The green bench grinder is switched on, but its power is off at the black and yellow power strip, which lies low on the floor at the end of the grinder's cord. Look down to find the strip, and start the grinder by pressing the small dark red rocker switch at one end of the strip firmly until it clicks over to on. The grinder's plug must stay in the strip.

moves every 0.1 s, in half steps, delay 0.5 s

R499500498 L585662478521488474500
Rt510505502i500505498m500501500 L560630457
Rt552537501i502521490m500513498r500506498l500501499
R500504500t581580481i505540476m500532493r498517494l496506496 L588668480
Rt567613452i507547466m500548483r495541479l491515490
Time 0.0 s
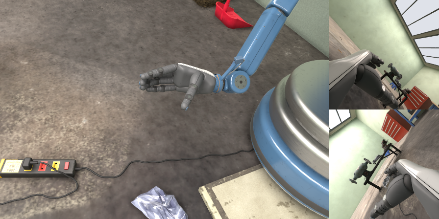C547 R516630388436496423423502564136t521485675i530648677m506649678r482650673l460647646e629568476 L624619251427485567563524574136t522516675i530351677m506351678r482350673l460353646e730579293

Rt509617435i506532474m501549472r494540477l485526478 L585662478
Rt472582451i503516485m501526482r495531476l487522479
Rt474536478i501507492m500513488r498513488l493511488
R499502498t487509497i501504495m500501499l497505494 L585662478
Rt496493510i502491508m500466522r501483514l499499500
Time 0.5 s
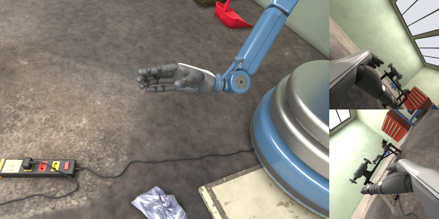C547 R516630388436496423423502564111t596544666i533676663m505675673r481664668l459648645e629568476 L622617250427485567562526574136t521516675i530351677m506351678r482350673l460353646e730579293

Rt489484519i504481516m501385523r505414531l503465519
Rt479476521i503469521m501353464r509361489l516405508
Rt470477514i502476514m501395419r509383427l523392458
Rt476484508m501465431r504449416l514435432
Rt487493501i501498500r501495454l509484452
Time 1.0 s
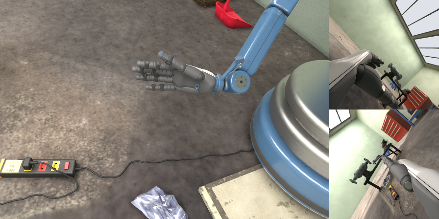C547 R516630388436496423423502564034t582643612i538693649m506703659r476698646l445668629e629568476 L622617250427485567562526574136t521516675i530351677m506351678r482350673l460353646e730579293

Rt497496501i500499499m500500491l503500485
Ri500501499m500502494l502501493
Rt500499500i501504498l501501494e505488515
Rt500499499i501506497l501501497e525494506
Rl500500499e538498500
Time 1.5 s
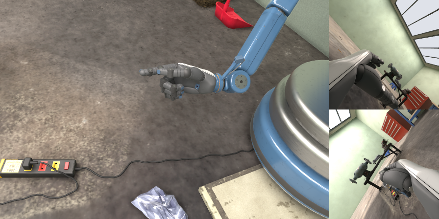C547 R516630388436496423423502564000t548614635i540655674m508555598r486553589l467552589e629568476 L622617250427485567562526574136t521516675i530351677m506351678r482350673l460353646e730579293

Ri501506497e541500497
Ri501506497e538500494
Ri501506497e535498493
Re534498493
Re533500491
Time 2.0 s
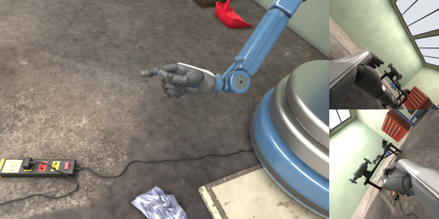C547 R516630388436496423423502564000t547611634i540650676m508557591r486553584l469553578e635569473 L622617250427485567562526574136t521516675i530351677m506351678r482350673l460353646e730579293

R497504499502500499500e526498496 L585662478
R492506496506498498500e506492511
R487510494509496497500e489488525
R478514490515492495500
R473518488520490491500
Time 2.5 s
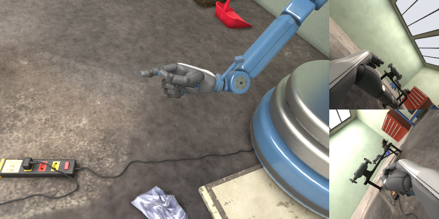C547 R516630388437496423423502563000t547611634i540650676m508557591r486553584l469553578e646573465 L622617250427485567562526574136t521516675i530351677m506351678r482350673l460353646e730579293

R463522485526488489500
R459528484530486488500
R459530484532486487500
R460530486532486487500
R460530486532486487500
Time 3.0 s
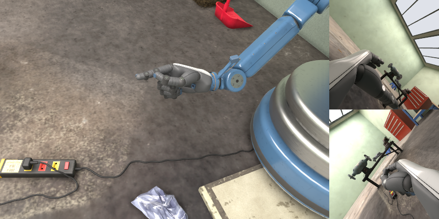C547 R513633386440504420420499560000t547611634i540650676m508557591r486553584l469553578e647573464 L623618250427485567562526574136t521516675i530351677m506351678r482350673l460353646e731579293

R459528484532486487500
R459528484532486489500
R459530484530486490500
R460530486530486490500
R461532485532486487500e453508492
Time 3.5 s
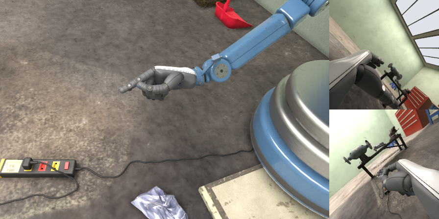C547 R501643381455535418411493546000t547611634i540650676m508557591r486553584l469553578e641576460 L622618250427485567562526574136t521516675i530351677m506351678r482350673l460353646e730579293

R460530486532486487500e444504502
R460530486532486489500e434500509
R460530486532486489500e430498510
R461532483532486489500e426496512
R458530482532486489500e420494514
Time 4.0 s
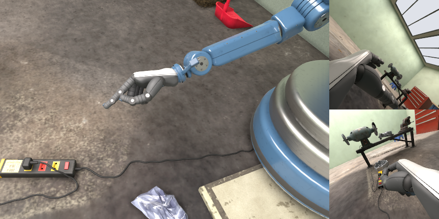C547 R492652378470558424405492531000t547611634i540650676m508557591r486553584l469553578e638582447 L623618250427485567562526574136t521516675i530351677m506351678r482350673l460353646e731579293

R460530482532486489500e415490517 L581656478
R460532482532486489500e407486524
R460532482532486489500
R458532480532484489500
R460530480530484488500
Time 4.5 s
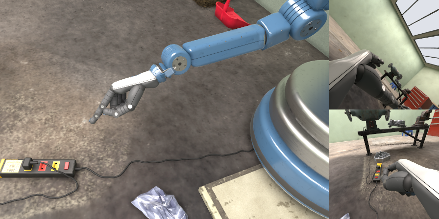C547 R482662375487580441401496516000t547611634i540650676m508557591r486553584l469553578e624586436 L623618250427485567562526574136t521516675i530351677m506351678r482350673l460353646e731579293

R465526482526488489500
R472522484521492493500
R479520486512494498500
R484518489506496500500
R493512492 L579652478
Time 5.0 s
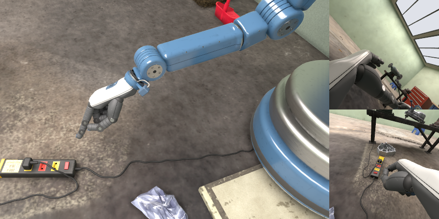C547 R471672371505595469400506500000t547611634i540650676m508557591r486553584l469553578e597584428 L623618250427485566562526574136t521516675i530351677m506351678r482350673l460353646e731580293

hold
hold
L577652477517488475500
hold
hold
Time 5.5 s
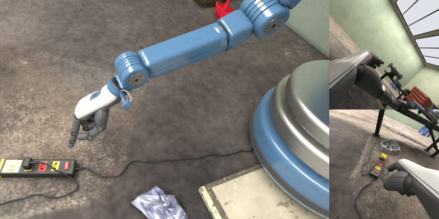C547 R465676369510597479400509496000t547611634i540650676m508557591r486553584l469553578e587581423 L623618250427485566562526574136t521516675i530351677m506351678r482350673l460353646e731580293

hold
hold
R501506497
R501508497
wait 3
R499514490503498501500
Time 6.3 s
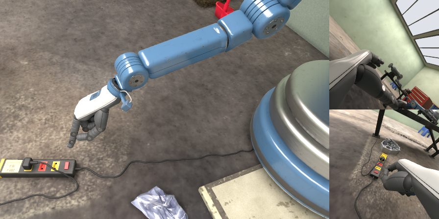C547 R465676369509597479400509496000t547611634i540650676m508557591r486553584l469553578e586582423 L623618250426486566562526574136t521516675i530351677m506351678r482350673l460353646e731580293

R494524483505496503500
R488532477508494504500
R488538477508492506500
R489538478508492506500
R493536485508494506500 L577650479
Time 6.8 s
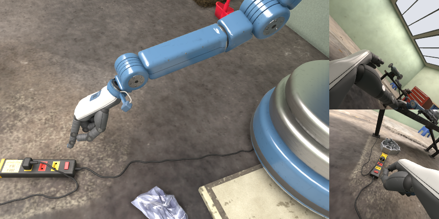C547 R465677369509597479400509496000t547611634i540650676m508557591r486553584l469553578e586582423 L623618250427486566562526574136t521516675i530351677m506351678r482350673l460353646e731580293

R496530493
R499528498
R500524500
R502522499
R502522499 L570642477
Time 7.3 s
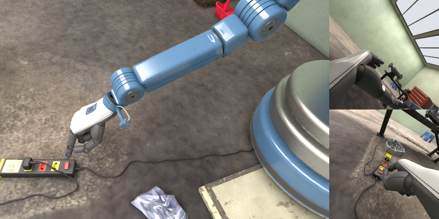C547 R462685364507599486401505490000t547611634i540650676m508557591r486553584l469553578e580580415 L623618250426486566562526574136t521516675i530351677m506351678r482350673l460353646e731580293

R502524499i500506496
R502526499i501507496
R503526501i501506495 L563630479
R503524501i501504496
R504522501i501506496 L551604488511492482500
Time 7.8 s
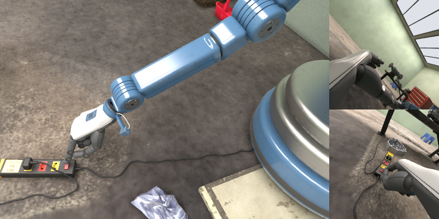C547 R461691363505599487401503489000t547611634i540650677m508557591r486553584l469553578e577579411 L624620250426485566562525575136t521516675i530351677m506351678r482350673l460353646e732580294

R502520499 L541584491
Ri501507497 L525554494
Ri501507497 L505520496
L493500498497500499500
Ri502509498 L486494496
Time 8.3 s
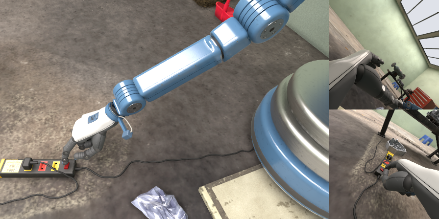C547 R462694363502599488401501489000t547611634i541655671m508557591r486553584l469553578e577578410 L629629248424486564561518577136t521516675i530351677m506351678r482350673l460353646e735580295

R500514500 L491502492498500501500
R499514498 L493504492499500503500
Ri500506499 L495504491
R501514497i499505499 L494504494498502501500
R499514498i499504500 L494502496498502501500
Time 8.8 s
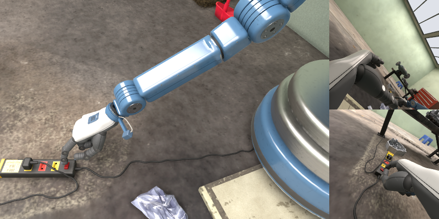C547 R461694363502599486401500489000t547611634i541655670m508557591r486553584l469553578e576578411 L631634248422489562560514578136t521516675i530351677m506351678r482350673l460353646e738581297

R499516498 L492502496
Ri500503500 L494502496499500503500
Ri500505498 L494504494
Ri501506498 L494504494
Ri501507498 L494504496501502502500
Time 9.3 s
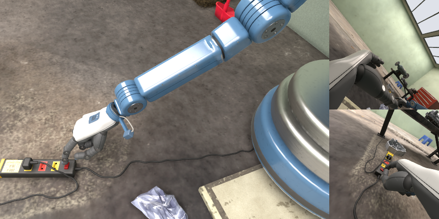C547 R462694363501599486401500489000t547611634i541655672m508557591r486553584l469553578e576578411 L630632247423489563561516578136t521516675i530351677m506351678r482350673l460353646e738581296

R502514499i501507498 L496504495
R501504497 L494504494
R499488498 L496506495498500501500
R497466499i501507497 L496504495
R497444499i500501499 L496504495499500503500
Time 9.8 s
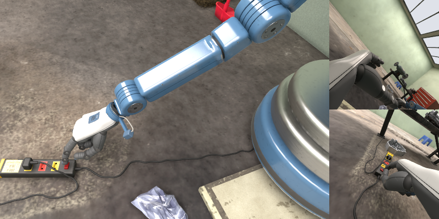C547 R461694363501599486401500489000t547611634i540654673m508557591r486553584l469553578e576578411 L628630248423488563561517577136t521516675i530351677m506351678r482350673l460353646e739581297

R506432504495502497500i500496501 L494504496
R516432516490504501500i500495502 L495506497501502502500
R526436527488506502500i500497501 L497504497
R530442534486506502500 L497504497
R532456534488504502500 L496506495498500501500
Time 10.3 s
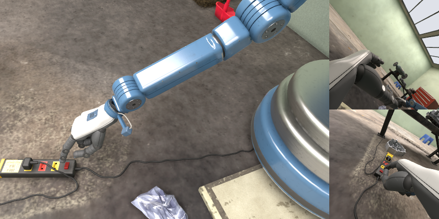C547 R462686363504599487401503489000t547611634i541661670m508557591r486553584l469553578e579580415 L627628248424488563561519577136t521516675i530351677m506351678r482350673l460353646e739581297

R527468531490504501500 L496508495
R520478521492504501500 L496506493
R515486514494502500500 L496506493
R508494506 L496506493501502502500
L496506495
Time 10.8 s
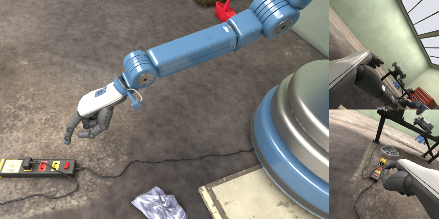C547 R468669370500597477400499494000t547611634i541656672m508557591r486553584l469553578e595583430 L627626248424487564561520576136t521516675i530351677m506351678r482350673l460353646e739581297

L494506496498500501500
L497508497498500501500
L499506496
L498506494
R499504498 L496506495
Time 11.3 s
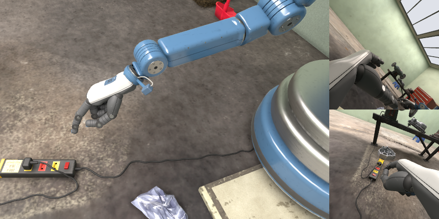C547 R471665373499596472400498496000t547611634i541656672m508557591r486553584l469553578e600583435 L626625248425487565562521576136t521516675i530351677m506351678r482350673l460353646e738581296

L496506495
L496508495501500502500
R498502501 L498508494
L496506495
R500502500 L496506495498502501500
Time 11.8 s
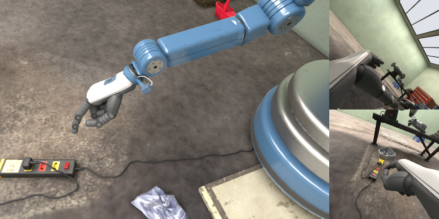C547 R471665373499596472400498496000t547611634i541656672m508557591r486553584l469553578e600583435 L625624248425487565562522576136t521516675i530351677m506351678r482350673l460353646e739581296

L497508497
R500502500 L498506494
L499506496
hold
L496508495
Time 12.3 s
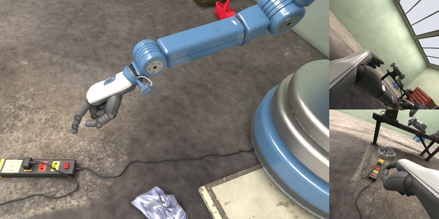C547 R471665373499596472400498496000t547611634i541656672m508557591r486553584l469553578e600583435 L625623249425486565562522576136t521516675i530351677m506351678r482350673l460353646e739581297

L496506495501500502500
L496506495
R498502501 L498508494
L498506494498500501500
hold
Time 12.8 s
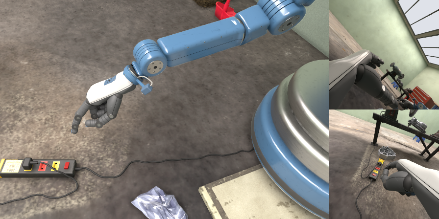C547 R471665373499596472400498496000t547611634i541656672m508557591r486553584l469553578e600583435 L624622249426487566562523575136t521516675i530351677m506351678r482350673l460353646e739581296

L497508497
L496508495
L496506495
hold
L499508496501502502500
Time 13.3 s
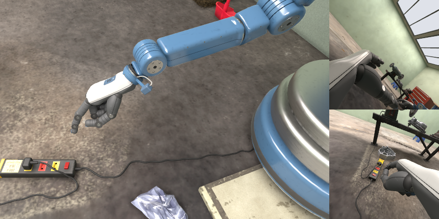C547 R471665373499596472400498496000t547611634i541656672m508557591r486553584l469553578e600583435 L624621249426486566562524575136t521516675i530351677m506351678r482350673l460353646e739581296

L498508494
L496506495
hold
L499508496
L498508494
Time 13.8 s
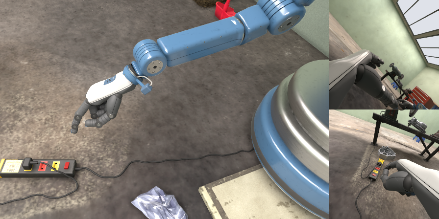C547 R471665373499596472400498496000t547611634i541656672m508557591r486553584l469553578e600583435 L624621249426486566562525574136t521516675i530351677m506351678r482350673l460353646e739581296

L498508494498500501500
L498508494
L499506496
L497506497
hold
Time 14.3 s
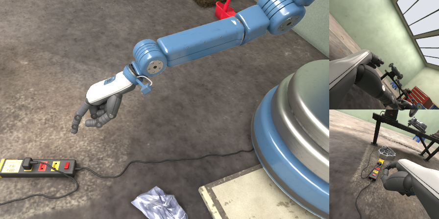C547 R471665373499596472400498496000t547611634i541656672m508557591r486553584l469553578e600583435 L623620249427486566562525574136t521516675i530351677m506351678r482350673l460353646e739581296

L498508494
L498508494
L498508494
hold
L498506494
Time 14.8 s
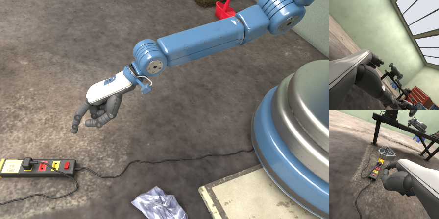C547 R471665373499596472400498496000t547611634i541656672m508557591r486553584l469553578e600583435 L623619249427486566562526574136t521516675i530351677m506351678r482350673l460353646e739581296

L496506495501500502500
L497506497
L497506497
L499506496
L499506496498502501500
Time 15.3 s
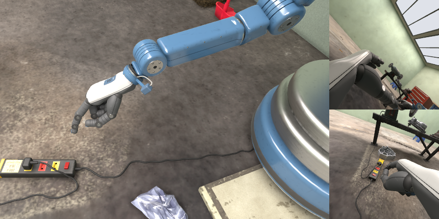C547 R471665373499596472400498496000t547611634i541656672m508557591r486553584l469553578e600583435 L623619249427486566562526574136t521516675i530351677m506351678r482350673l460353646e739581296

hold
L498508494500500500500
hold
hold
hold
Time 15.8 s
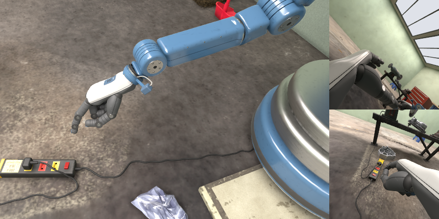C547 R471665373499596472400498496000t547611634i541656672m508557591r486553584l469553578e600583435 L623618250427486567562527574136t521516675i530351677m506351678r482350673l460353646e739581297

hold
hold
hold
hold
hold
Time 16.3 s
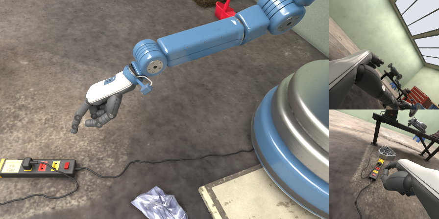C547 R471665373499596472400498496000t547611634i541656672m508557591r486553584l469553578e600583435 L623618250427486567562527574136t521516675i530351677m506351678r482350673l460353646e739581296

hold
hold
hold
hold
hold
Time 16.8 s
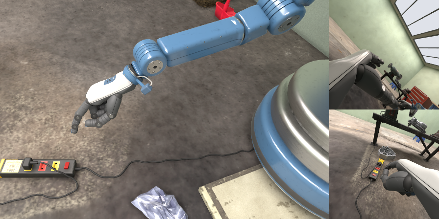C547 R471665373499596472400498496000t547611634i541656672m508557591r486553584l469553578e600583435 L623618250427486567562527574136t521516675i530351677m506351678r482350673l460353646e739581296

hold
hold
hold
hold
hold
